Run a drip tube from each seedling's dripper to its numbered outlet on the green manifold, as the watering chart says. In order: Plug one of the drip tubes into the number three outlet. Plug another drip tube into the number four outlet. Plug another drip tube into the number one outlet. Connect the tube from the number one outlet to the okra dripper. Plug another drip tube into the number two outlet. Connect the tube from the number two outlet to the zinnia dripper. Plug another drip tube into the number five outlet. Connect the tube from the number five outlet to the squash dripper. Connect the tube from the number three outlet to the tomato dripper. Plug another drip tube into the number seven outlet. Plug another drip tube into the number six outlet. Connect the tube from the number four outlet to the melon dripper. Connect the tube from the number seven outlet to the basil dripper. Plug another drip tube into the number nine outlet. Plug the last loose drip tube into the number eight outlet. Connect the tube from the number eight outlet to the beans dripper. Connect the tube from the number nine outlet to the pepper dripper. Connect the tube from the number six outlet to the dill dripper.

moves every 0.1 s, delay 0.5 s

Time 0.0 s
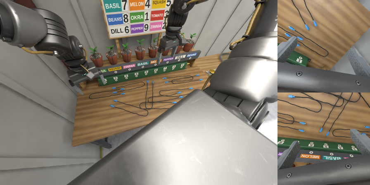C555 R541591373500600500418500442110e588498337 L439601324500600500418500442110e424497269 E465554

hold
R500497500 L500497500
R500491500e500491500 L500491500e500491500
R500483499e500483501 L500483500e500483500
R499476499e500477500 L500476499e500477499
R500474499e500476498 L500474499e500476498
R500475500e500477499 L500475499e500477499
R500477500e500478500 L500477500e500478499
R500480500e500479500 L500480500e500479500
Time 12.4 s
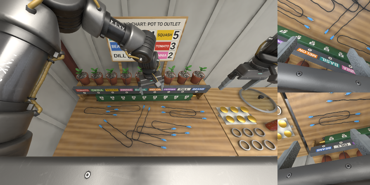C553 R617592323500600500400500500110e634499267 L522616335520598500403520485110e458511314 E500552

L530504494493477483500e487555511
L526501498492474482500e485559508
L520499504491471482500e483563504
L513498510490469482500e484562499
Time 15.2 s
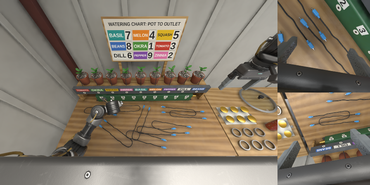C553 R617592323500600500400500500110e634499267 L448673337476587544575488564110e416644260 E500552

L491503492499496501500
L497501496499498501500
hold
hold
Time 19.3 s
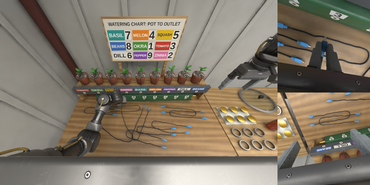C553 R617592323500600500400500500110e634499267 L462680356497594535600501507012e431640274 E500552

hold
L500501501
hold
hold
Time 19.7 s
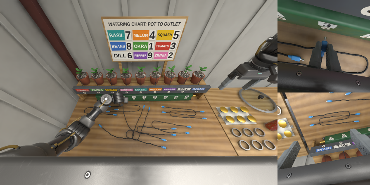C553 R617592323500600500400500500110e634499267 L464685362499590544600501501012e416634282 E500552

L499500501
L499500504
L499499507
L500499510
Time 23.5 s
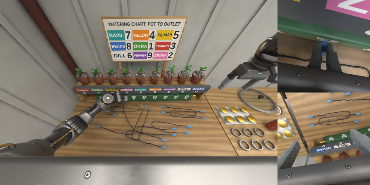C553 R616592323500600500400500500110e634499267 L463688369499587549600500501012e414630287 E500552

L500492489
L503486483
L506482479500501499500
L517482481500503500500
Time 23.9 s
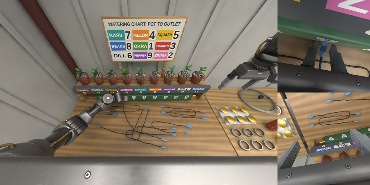C553 R617592323500600500400500500110e634499267 L463688369499587549600500501027e414630287 E500552

L531485484500506500500
L545491489499510500500
L555497495499512500500
L560500499500513500500
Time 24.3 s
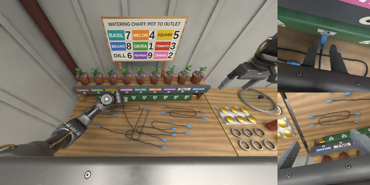C553 R617592323500600500400500500110e634499267 L464683364499587549600500501027e413632284 E500552

L560501499500513500500e531491518
L557501498500512500500e532491516
L550501498500511500500e529490514
L537504499500508500500
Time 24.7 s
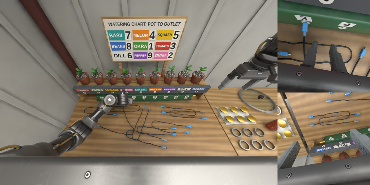C553 R617592323500600500400500500110e634499267 L479678358505588548599500490027e420635282 E500552

L522510499500505499500
L510515499
L502518500
L499517500
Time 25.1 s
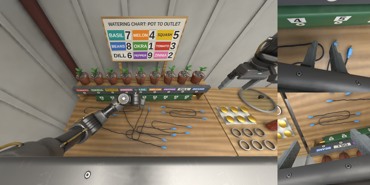C553 R616592323500600500400500500110e634499267 L504679357513588547596500472027e433631289 E500552

L499514500
L500508500
L500503500
hold
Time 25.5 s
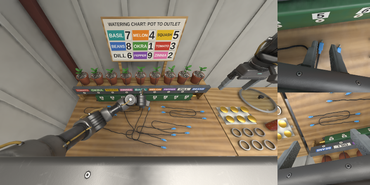C553 R616592323500600500400500500110e634499267 L512684357516588545594500466027e439628293 E500552

hold
L499504500500501500500
L499510500
L500515500500501500500
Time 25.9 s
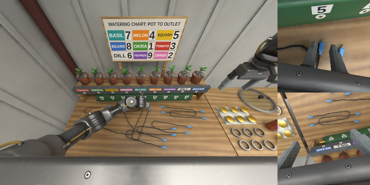C553 R616592323500600500400500500110e634499267 L512689357517587545594500466027e439628293 E500552

L500517499
L500515499500501500500
L500512499500501500473
L500506500
hold
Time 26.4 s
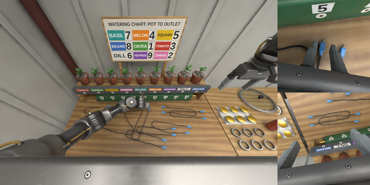C553 R617592323500600500400500500110e634499267 L512691357517587545594500465027e439628294 E500552

hold
hold
hold
L499499500
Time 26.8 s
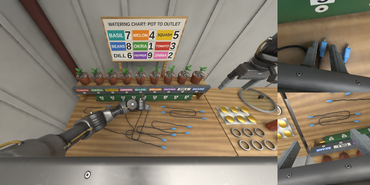C553 R616592323500600500400500500110e634499267 L512697357517588545593500464027e440628294 E500552

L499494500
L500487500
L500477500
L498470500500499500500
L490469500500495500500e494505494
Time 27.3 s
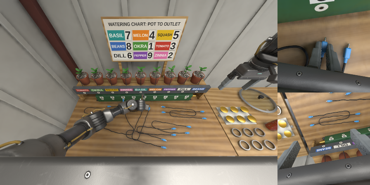C553 R616592323500600500400500500110e634499267 L512698357518588545593500464012e440628294 E500552

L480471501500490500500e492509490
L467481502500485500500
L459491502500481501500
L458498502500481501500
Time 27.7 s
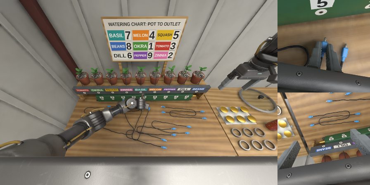C553 R616592323500600500400500500110e634499267 L512692357518587545593500464012e439627294 E500552

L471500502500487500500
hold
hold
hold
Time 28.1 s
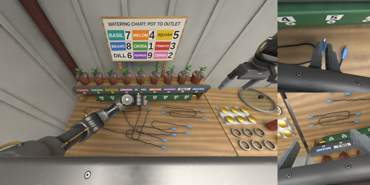C553 R616592323500600500400500500110e634499267 L506681358513587547596499474009e435630291 E500552

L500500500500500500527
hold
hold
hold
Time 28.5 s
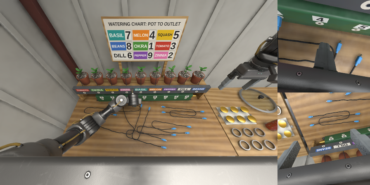C553 R617592323500600500400500500110e634499267 L492680358503588548600499495000e430632287 E500552

hold
hold
L502500499500501500491
L505500498500502500500
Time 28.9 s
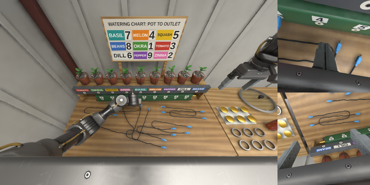C553 R616592323500600500400500500110e634499267 L492680358503588548600500496008e430632287 E500552

L511499496500505500500
L517499494500508500500
L520502493500509500500
L522507493500509500500
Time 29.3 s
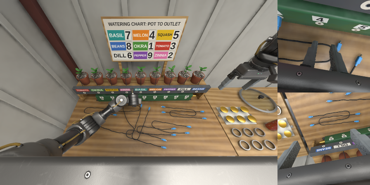C553 R616592323500600500400500500110e634499267 L492680358503588548600500495027e430632287 E500552

L519514493500508500500
L513522495500506500500
L507526497500504500500
L503527499
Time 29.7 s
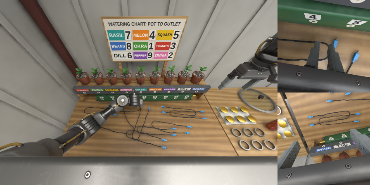C553 R617592323500600500400500500110e634499267 L497680357506588548599500489018e432632288 E500552

L500523500
L499517501
L500510502
L501504503
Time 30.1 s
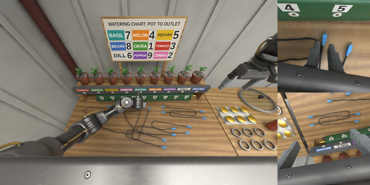C553 R616592323500600500400500500110e634499267 L504684354511588547598500478018e433630290 E500552

L502500506
L502499508
L502500509
L503500508
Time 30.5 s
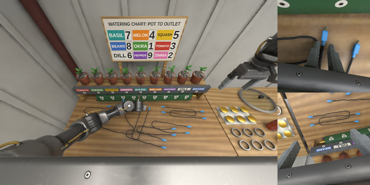C553 R616592323500600500400500500110e634499267 L505696354512588547597500476018e434629292 E500552

L502499507
L501499505
L500500503
hold
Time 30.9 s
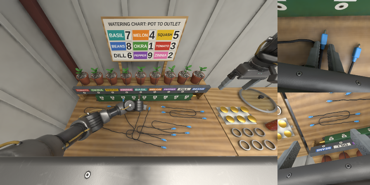C553 R617592323500600500400500500110e634499267 L506697357512588547597500476018e436628293 E500552

hold
hold
L500500500500500500482
hold
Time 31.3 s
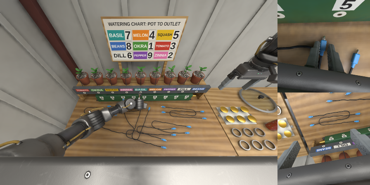C553 R616592323500600500400500500110e634499267 L507696360512588547597500476018e438627295 E500552

hold
hold
hold
hold
L499499495
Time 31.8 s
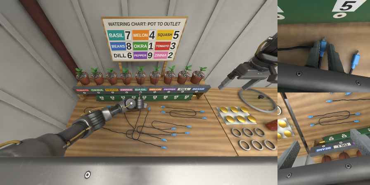C553 R616592323500600500400500500110e634499267 L507697360512588547597500476018e438627295 E500552

L497499489
L496500484
L495500483
L497493488e491507491
L498485494
L499476498
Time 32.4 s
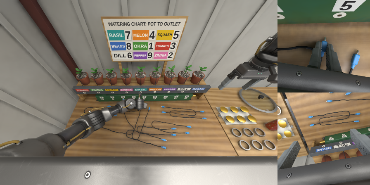C553 R616592323500600500400500500110e634499267 L507696359512588547597500476012e438627294 E500552

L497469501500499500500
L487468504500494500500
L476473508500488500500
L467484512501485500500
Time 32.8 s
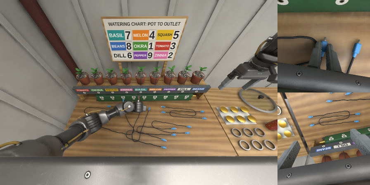C553 R617592323500600500400500500110e634499267 L505695353512587547597500476012e434630291 E500552

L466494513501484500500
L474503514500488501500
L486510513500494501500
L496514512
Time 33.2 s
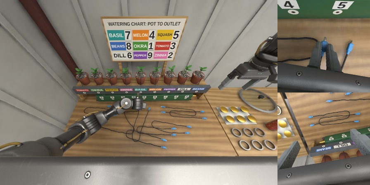C553 R616592323500600500400500500110e634499267 L502683353511587547598500479012e432631289 E500552

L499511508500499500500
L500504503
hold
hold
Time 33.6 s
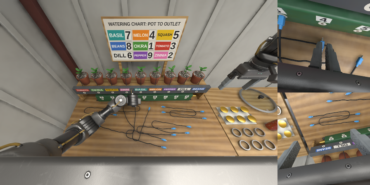C553 R617592323500600500400500500110e634499267 L490680359500587549600500500002e429632288 E500552

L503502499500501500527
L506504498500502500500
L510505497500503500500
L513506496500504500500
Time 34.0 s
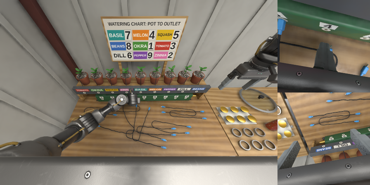C553 R616592323500600500400500500110e634499267 L488684362499587549600500502000e428630291 E500552

L512506496500504500500
L508504497500503500500
L503502498
hold
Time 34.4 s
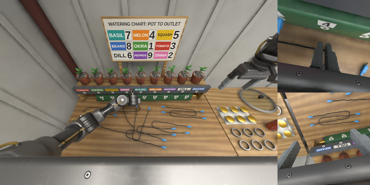C553 R617592323500600500400500500110e634499267 L490685362500587549600500500014e429630291 E500552

L500500500
hold
L498498500
L488488499500496500500
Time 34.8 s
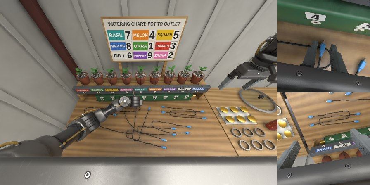C553 R616592323500600500400500500110e634499267 L494687360502587549600501495027e431629292 E500552

L479479497500493500500
L486477492
L498482489500500500500
L510489495500503500500
L516498505500504500500
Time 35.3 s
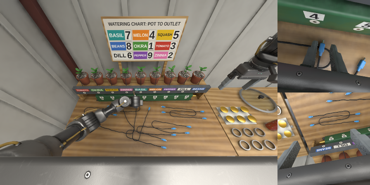C553 R616592323500600500400500500110e634499267 L495687360502587549600500495027e431629292 E500552

L514509509500504500500
L508516508500503500500
L502519504
L500519501
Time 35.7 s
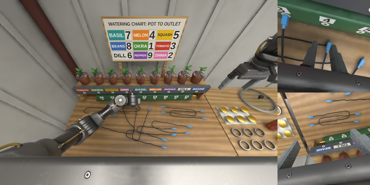C553 R617592323500600500400500500110e634499267 L490678357500587549600500500027e429633287 E500552

L499515500
L500510500
L500506500
hold
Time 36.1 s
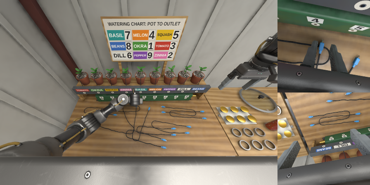C553 R616592323500600500400500500110e634499267 L494681360502587549600500495027e431630291 E500552

hold
hold
L500504498500501500500
L500509497
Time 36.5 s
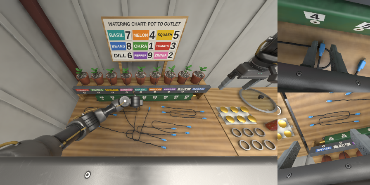C553 R617592323500600500400500500110e634499267 L495688360502587549600500495027e431629293 E500552

L500513498500501500500
L500515498
L500514499500501500500
L500510500
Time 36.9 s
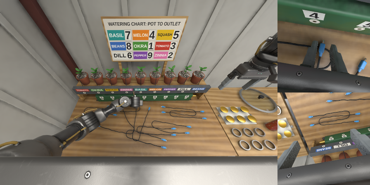C553 R616592323500600500400500500110e634499267 L495688360502587549600500495027e430629293 E500552

L501505500
hold
hold
hold
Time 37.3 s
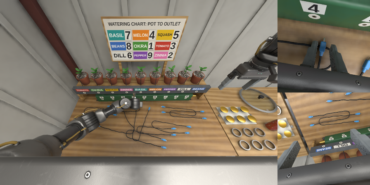C553 R616592323500600500400500500110e634499267 L495693359503587549600500493027e430628293 E500552

L499499500500500500473
hold
hold
hold
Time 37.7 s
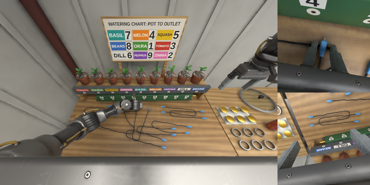C553 R616592323500600500400500500110e634499267 L495696359503587549600500493027e431628293 E500552

hold
hold
hold
hold
L500492500
